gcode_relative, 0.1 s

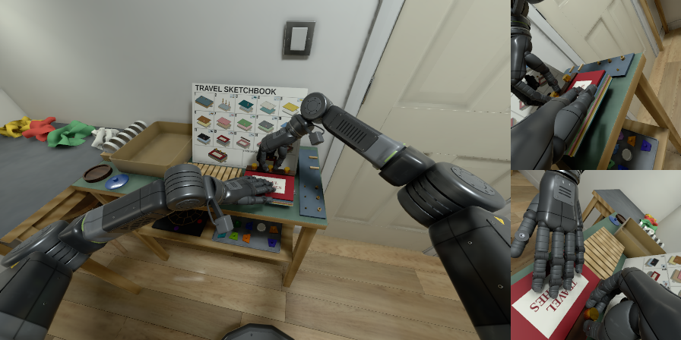R 597 -13 878, 0 4 -100, -4 100 4, 14, tips 14 32 125, 24 61 126, 7 61 126, -10 40 66, -21 39 59. L 453 55 831, 9 -8 -99, -67 73 -12, 30, tips 56 -104 75, 27 -143 96, 4 -153 102, -18 -145 98, -40 -123 85. Base. Head 4 33. Camera 171 7 1258, 73 6 -68, 7 -100 -1

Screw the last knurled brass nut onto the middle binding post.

T1 G91 G1 X0.0 Y0.0 Z0.0 A0.0 B0.0 C0.0 S0.0
T1 M100 (thumb) 1.1 9.1 -3.4
T1 M100 (index) -0.8 -4.5 -1.3
T1 M100 (middle) -0.1 -4.3 -1.8
T1 M100 (ring) 0.0 0.0 -1.6
T1 M100 (little) -0.1 0.5 -1.0
T2 G91 G1 X0.0 Y0.0 Z0.0 A0.0 B0.0 C0.0 S14.7
